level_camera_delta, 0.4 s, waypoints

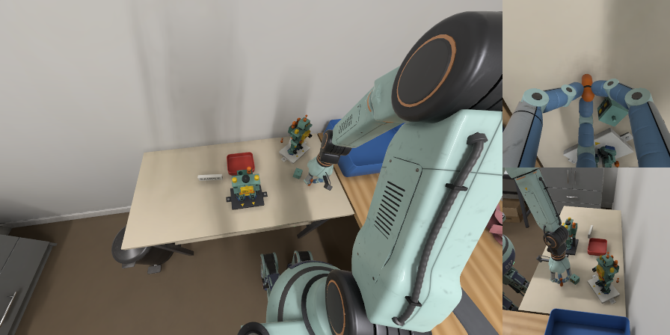R 267 656 344, 0 100 0, -90 0 44, 11, tips 0 -12 146, 14 8 146, -11 6 146. Base. Camera 705, 0 85 53, 100 0 0

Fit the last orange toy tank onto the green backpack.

R446433495499500501489t500506497i492495496m509496496
